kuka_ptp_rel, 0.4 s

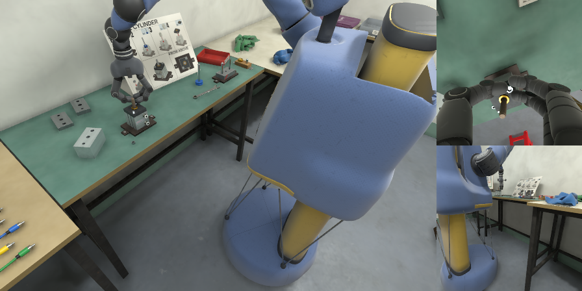R joints 135 -4 -119 101 -49 37 -37, 638 218 894, 0 0 -100, -58 -81 0, 2, tips 0 -14 159, 15 8 158, -15 14 161. Torso joints 444. Base. Camera -19 752 1420, 33 -64 -69, -87 -49 4

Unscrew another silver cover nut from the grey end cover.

PTP_REL {A1 3.82, A2 -2.46, A3 -4.88, A4 0.10, A5 8.18, A6 2.25, A7 -33.18}
GRIP(0.0)
